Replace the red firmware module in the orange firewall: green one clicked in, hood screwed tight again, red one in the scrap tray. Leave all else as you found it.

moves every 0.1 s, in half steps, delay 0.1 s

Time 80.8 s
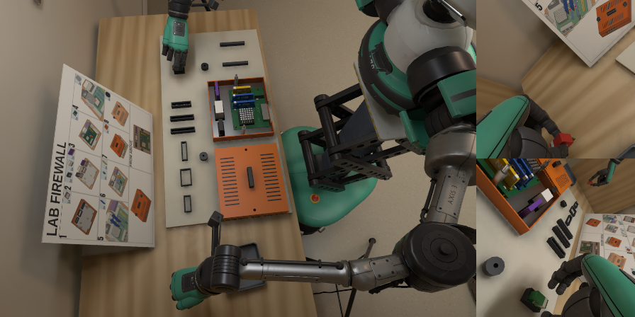C567 R459695423469595496511500401030t515524624i524569625m506569625r490540566l479539560e544632476 L484685253519597486598483512002t516465625i516442626m507455562r490457556l478459551e582620261

L500498502498500500500
L500500502
hold
R502508500t500502500i500499500 L507500505t502476491i504523490m500500501
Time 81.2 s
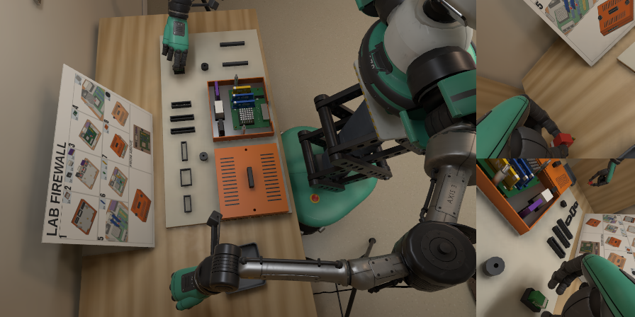C567 R459695423469595496511500401030t515524624i524569625m506569625r490540566l479539560e544632476 L484685253519597485598482513002t516465625i516442626m507455562r490457556l478459551e582620261

R502520498t501509498i500496499m500496499r500500499l500500499 L521500511t503469486i506530485
R503528496500498498500t500502500i500498500m500498500r501500500l501500500 L535500520i506531484
R501528496t500507498i500497499m500497499r500500499 L550500528t504469486
R502520498t501516495i499492498m500493497r500500497l500500498 L558500533502500500500t505469486e554494478
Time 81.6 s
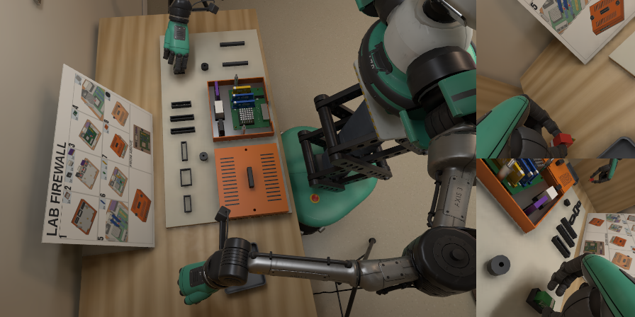C567 R460699422470595496512500401023t515529624i524567625m506567625r490540566l479539559e544634475 L489685256519597484598483513001t515464625i516442626m507455563r490457556l478459551e586620259

R502508500t500501500i500499500m500499500r499500500l499500500 L560500534
Rt501506498i500497499m500496499r500500499l500500499 L560500534
R500500500t499490503i501504502m500503502r500500502l501500501 L560502534
Rt499492502l501500501 L552508530
